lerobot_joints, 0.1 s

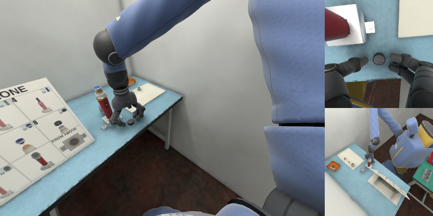R joints 132 11 -116 123 -54 25 -100, 550 77 774, 1 -1 -100, 52 -85 1, 50, tips 0 -37 163, 15 34 162, -15 36 164. Torso joints 370. Base. Camera 138 -18 1195, 75 -14 -65, -18 -98 0
{"j1.pos": 131.7, "j2.pos": 10.7, "j3.pos": -115.6, "j4.pos": 123.1, "j5.pos": -54.4, "j6.pos": 25.3, "j7.pos": -100.3, "grip.pos": 33, "thumb_x.pos": 0.0, "thumb_y.pos": -37.2, "thumb_z.pos": 162.9, "index_x.pos": 15.2, "index_y.pos": 34.5, "index_z.pos": 162.5, "middle_x.pos": -15.2, "middle_y.pos": 35.7, "middle_z.pos": 163.7, "t1.pos": 369.7, "forward.pos": 0.0, "left.pos": 0.0, "turn_left.pos": 0.0}

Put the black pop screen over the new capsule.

{"j1.pos": 131.3, "j2.pos": 10.6, "j3.pos": -115.7, "j4.pos": 123.2, "j5.pos": -54.3, "j6.pos": 24.6, "j7.pos": -100.2, "grip.pos": 32, "thumb_x.pos": 0.0, "thumb_y.pos": -38.0, "thumb_z.pos": 162.9, "index_x.pos": 15.2, "index_y.pos": 32.9, "index_z.pos": 160.3, "middle_x.pos": -15.2, "middle_y.pos": 32.3, "middle_z.pos": 160.4, "t1.pos": 369.7, "forward.pos": 0.0, "left.pos": 0.0, "turn_left.pos": 0.0}
